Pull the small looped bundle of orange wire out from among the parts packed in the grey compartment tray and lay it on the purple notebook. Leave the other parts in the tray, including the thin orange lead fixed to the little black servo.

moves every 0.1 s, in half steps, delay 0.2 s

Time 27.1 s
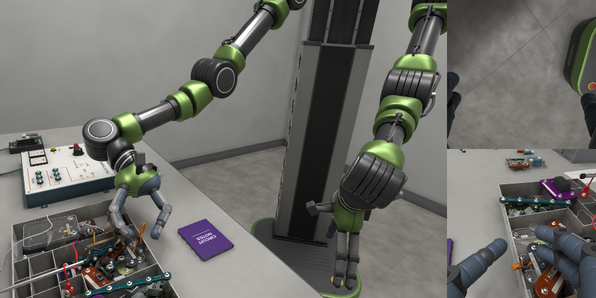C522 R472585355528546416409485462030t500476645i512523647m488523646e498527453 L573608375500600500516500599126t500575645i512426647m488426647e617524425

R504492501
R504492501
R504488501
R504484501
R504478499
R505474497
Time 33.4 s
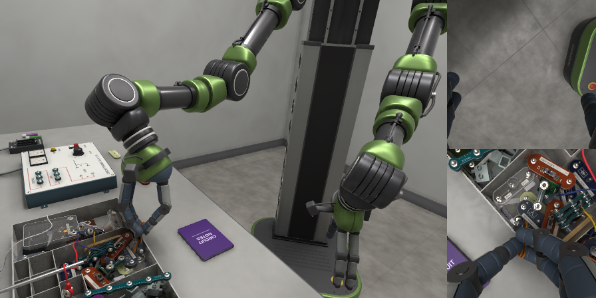C522 R471584359496596472400496501000t500493645i512503646m488505647e507527445 L573608375500600500516500599126t500575645i512426647m488426647e616525425

R501488502
R501484502
R502480501
R502474501
R502468501
R502464501
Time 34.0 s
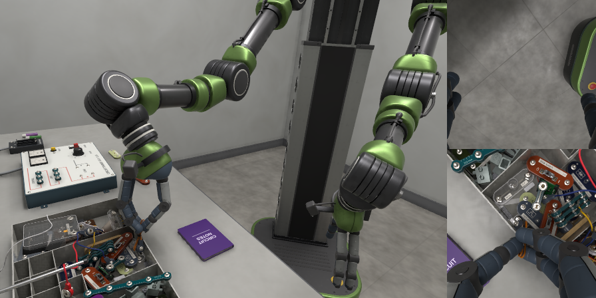C522 R471582359496596472400496501000t500493645i512503646m488505647e507527445 L573608375500600500516500599126t500575645i512426647m488426647e617525425

R501462502
R501462502
R501464502
R502468501
R502476501
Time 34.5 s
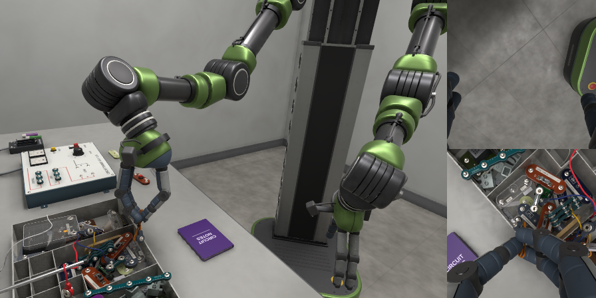C522 R471576359496596472400496501000t500493645i512503646m488505647e507527445 L573608375500600500516500599126t500575645i512426647m488426647e616525425

hold
hold
hold
hold
R510496507494494507500
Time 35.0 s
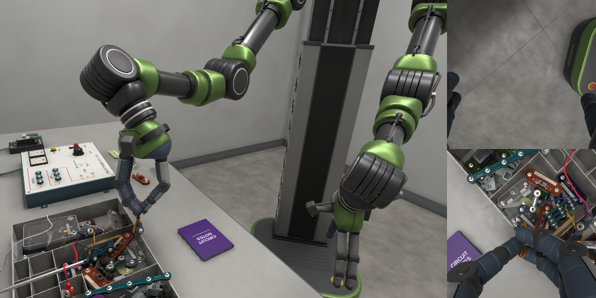C522 R471572359496596472400496501000t500493645i512503646m488505647e507526445 L573608375500600500516500599126t500575645i512426647m488426647e616525425

R521496514486488511500
R539498524477480516500
R553498534469476520500
R567502542465474521500
R576508547462472522500
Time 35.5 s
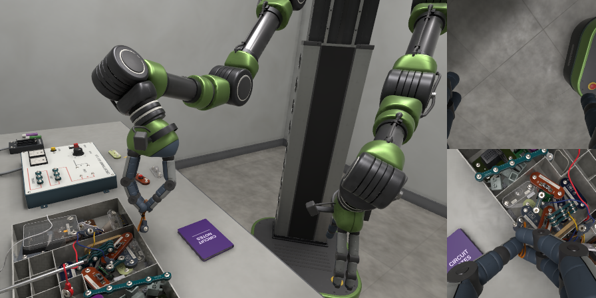C522 R474572360493593464401490495000t500493645i512503646m488505647e509531448 L573608374500600500516500599126t500575645i512426647m488426647e617525425

R581520551462472522500
R583528551462472524500
R581538551462470524500
R576544547464470525500
R565548540464472523500
